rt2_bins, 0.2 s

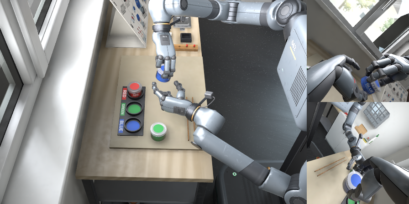R 517 -169 946, 16 9 -98, -23 97 6, 51, tips 22 11 124, 27 80 125, 6 77 124, -14 43 56. L 513 -118 914, 24 -97 -7, -97 -24 -3, 44, tips 15 -6 123, 27 -88 126, 6 -44 67, -13 -41 60. Camera 565 736 1818, -1 -65 -76, -100 1 0

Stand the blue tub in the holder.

0 133 134 124 128 131 116 158 127 128 128 128 128 128 128 128 128 128 128 128 130 162 130 135 122 120 129 128 127 128 128 128 128 128 128 131 128 129 131
